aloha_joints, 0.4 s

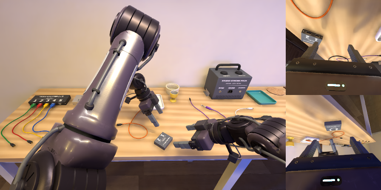R joints 103 -5 -114 73 -16 31 89, 457 282 945, -18 73 -66, -97 -24 0, 94. L joints 129 22 130 90 69 26 119, 477 448 905, 30 -44 -85, 80 60 -3, 85. Torso joints 656. Camera 109 75 1386, 49 67 -56, 80 -60 0
[2.253, 0.382, 2.278, 1.576, 1.197, 0.449, 2.073, 0.78, 1.799, -0.087, -1.988, 1.280, -0.288, 0.539, 1.554, 0.85, 0.656]

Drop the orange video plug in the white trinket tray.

[2.277, 0.406, 2.312, 1.661, 1.264, 0.562, 1.800, 0.86, 1.799, -0.088, -1.988, 1.280, -0.288, 0.538, 1.555, 0.85, 0.656]
